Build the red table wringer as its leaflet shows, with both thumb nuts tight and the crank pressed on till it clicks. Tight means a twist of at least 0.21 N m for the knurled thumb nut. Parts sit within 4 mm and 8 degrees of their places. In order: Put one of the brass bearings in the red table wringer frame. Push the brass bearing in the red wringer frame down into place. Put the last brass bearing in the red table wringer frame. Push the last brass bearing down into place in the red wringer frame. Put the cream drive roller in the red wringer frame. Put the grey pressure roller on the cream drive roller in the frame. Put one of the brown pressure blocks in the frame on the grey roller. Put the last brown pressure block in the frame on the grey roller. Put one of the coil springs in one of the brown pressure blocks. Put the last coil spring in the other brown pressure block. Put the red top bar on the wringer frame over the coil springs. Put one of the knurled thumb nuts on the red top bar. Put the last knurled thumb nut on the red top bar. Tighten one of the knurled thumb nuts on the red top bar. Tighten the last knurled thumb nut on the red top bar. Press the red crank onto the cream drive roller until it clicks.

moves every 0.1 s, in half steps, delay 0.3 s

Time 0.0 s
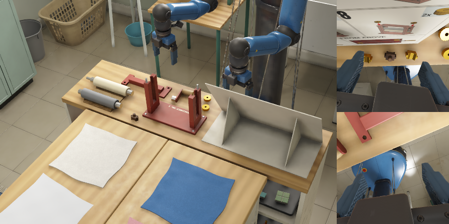C544 R476813657500600500426500567094e525779715 L548813590500600500426500567094e603779642

hold
R500494500 L500494500
R500480500e500482500 L500480500e500482500
R500464500e500464500 L500466500e500464500
R500460500e500456500 L500460500e501458502
R501466502e501462502 L501464502e501462502
R501476502e501474502 L501476502e501474502
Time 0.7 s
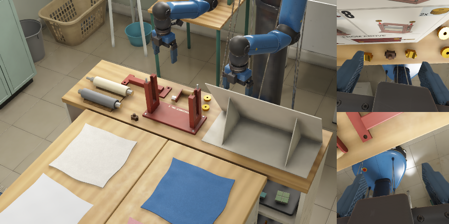C544 R476808657500600500426500567094e525775715 L548809590500600500426500567094e603775642

hold
hold
hold
hold
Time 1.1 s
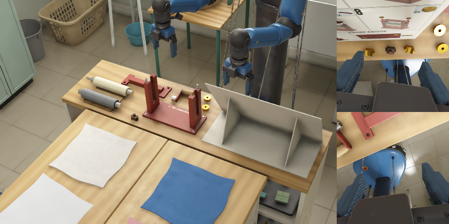C544 R476803657500600500426500567094e525769715 L548803590500600500426500567094e603769642

hold
B500499502
B499493507
R500500500 L500500500 B498485516
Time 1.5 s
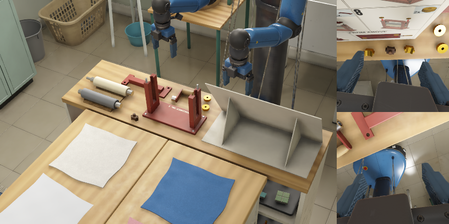C544 R476803657500600500426500567094e525769715 L548803590500600500426500567094e603769642

B498478525
B498471533
B497464540
B497458547
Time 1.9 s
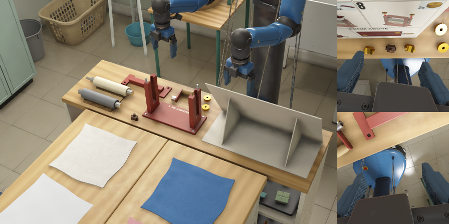C544 R475803656500600501423499564094e520769717 L550804592500600500423500564094e602769647

B497454552
B497451556
B497449559
B497447560
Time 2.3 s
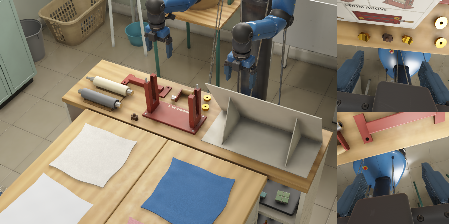C544 R469803654500600500415500552094e506769720 L552803602500600500415500552094e596769663

B496447559
B497449558
B497452555
B497455550
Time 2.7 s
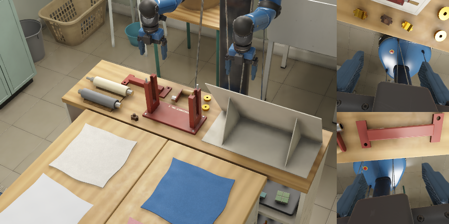C544 R462803650500600500407500536094e486769722 L553803614500600500407500536094e586769682

B497460545
B497467539
B497474531
B498480522
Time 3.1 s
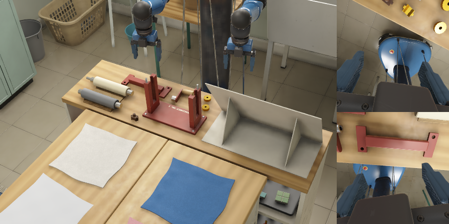C544 R457803646500600500402500521094e470769721 L552803624500600500402500521094e574769697

B499488514
hold
hold
hold
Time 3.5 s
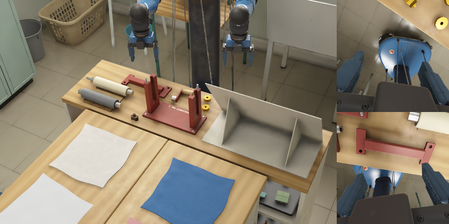C544 R455803644500600500401500514094e462769719 L552803629500600500401500513094e568769703

hold
hold
hold
R498500501500500500460 L499492498498498501460
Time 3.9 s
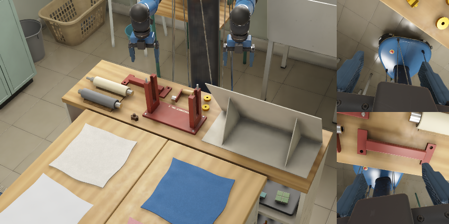C544 R456803643500600500401500513094e462769719 L553804629500600500401500513094e568769703

R500500500500500500460 L505488491496494502460
R502500499500500500460 L513506472494480501460
L521530452492464502500
R500498500500500500460 L530540434495450503460
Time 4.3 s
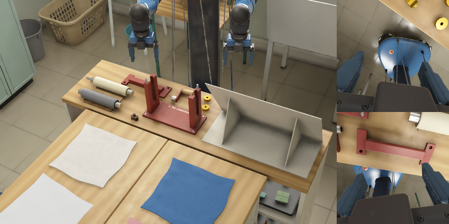C544 R455803643500600500401500513094e462769719 L552802628499600499401500511094e568769703

R500498500500500500460 L537542424499440503468
R500500500500500500460 L540542421504436503500
R500500500500500500462 L540542423505436502500
R500500500 L538544422504436500500
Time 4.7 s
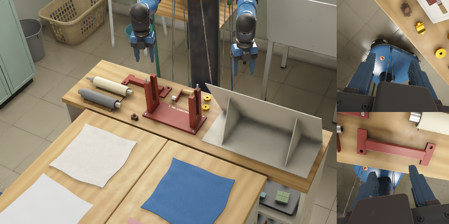C544 R455803643500600500401500513038e462769719 L559810615499600496403498475043e568768695

R500500500 L533546422504438498500
L524548435502450499500
L513546454500466500500
L504536476499482498500
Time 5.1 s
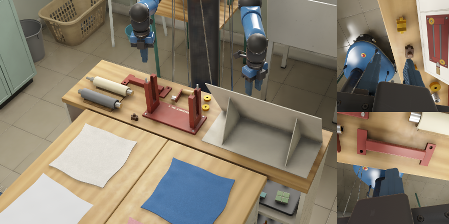C544 R455803643500600500401500513000e462769719 L568822595500600500429500429040e569763677

L499524494
L498512501
L501502502498500501500
hold
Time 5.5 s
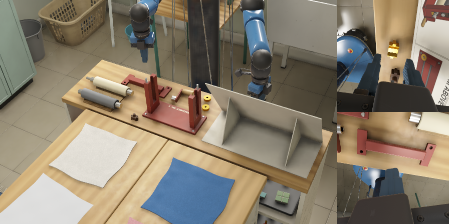C544 R455803643500600500401500513000e462769719 L569829591500600501438501422040e569759670

L500500500
hold
hold
L504508498
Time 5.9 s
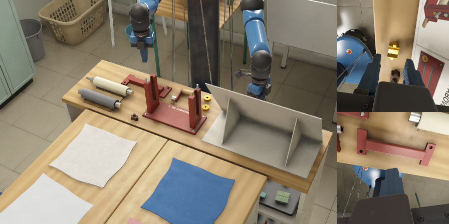C544 R455803643500600500401500513000e462769719 L569829591500600500438500422040e569759670

L507518497
L506526495
L505528496
L504526498
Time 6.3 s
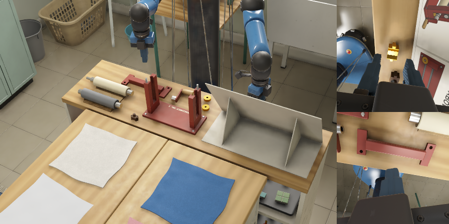C544 R455803643500600500401500513000e462769719 L569831590500600500438500422040e570759669

L500520500
L498512501
hold
hold
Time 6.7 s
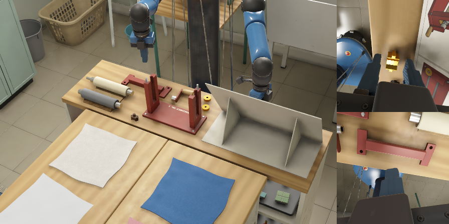C544 R455803643500600500401500513000e462769719 L570838590500600500438500422040e570758667

hold
L500498500500500500475
hold
L500500500
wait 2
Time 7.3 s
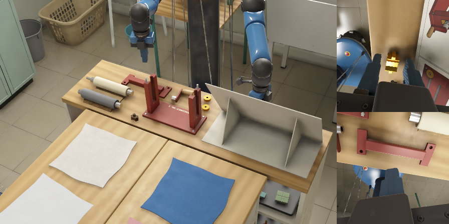C544 R455803643500600500401500513000e462769719 L570838590500600500438500422040e570758667

hold
hold
hold
R503490496497500499500 L500482500500500500493
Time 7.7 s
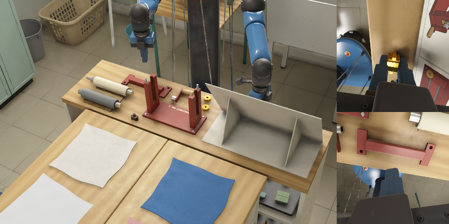C544 R455803643500600500401500513000e462769719 L570838590500600500438500422020e570758667

R510484489493498499500 L498462501500502500504
R532490469479492497500 L482436504498514501500
R552502446463486493500 L463416507498530501500
R568508429454484493500 L444408507498544501500
R578508418450482493500 L430412507496552502500
